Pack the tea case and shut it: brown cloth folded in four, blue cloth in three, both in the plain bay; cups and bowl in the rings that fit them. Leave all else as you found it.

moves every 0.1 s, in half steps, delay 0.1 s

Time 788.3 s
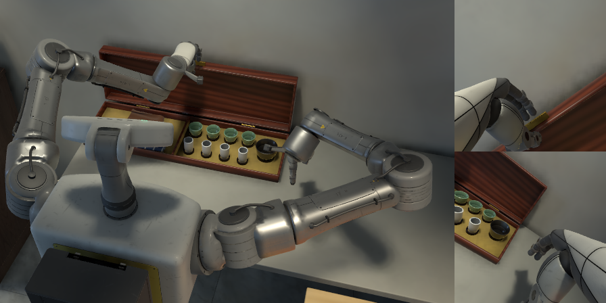C546 R553806529500600500531500595090t510498634i526604636m507604635r489543571e597721441 L474777618512584553480554418029t515472635i525426635m506426636r488426632e384719537

R500496492
hold
hold
hold
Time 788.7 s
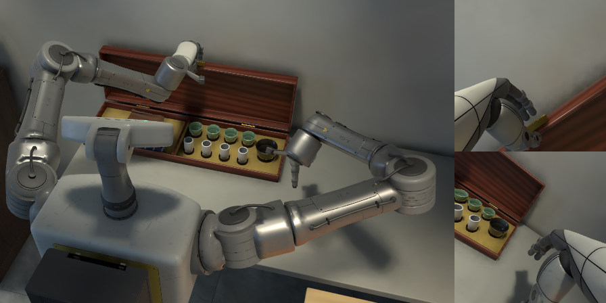C546 R554806527500600500532500595090t510498634i526604636m507604635r489543571e597721439 L475777620513583554481556419029t515472635i525426635m506426636r488426632e386720537

hold
L495498497
R496498499 L493498498
hold
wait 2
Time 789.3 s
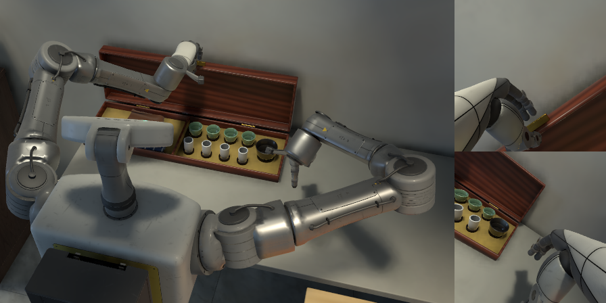C546 R554806527500600500532500595090t510498634i526604636m507604635r489543571e597721439 L474777620513583554481556419029t515472635i525426635m506426636r488426632e385720537

L499500504
L501502510t499504500i500497500m500496500r500496500
L501506512t499505500i500496500
L502508514
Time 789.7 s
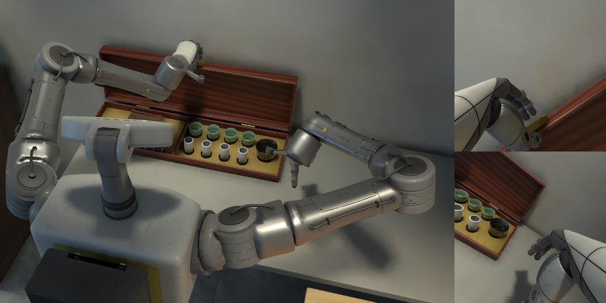C546 R554806527500600500532500595090t510498634i526604636m507604635r489543571e597721439 L475778622513583554481556419035t514475635i525424635m506424636r488423632e387722537

L502512514
L501518510
L499518504498502501500
L498514501
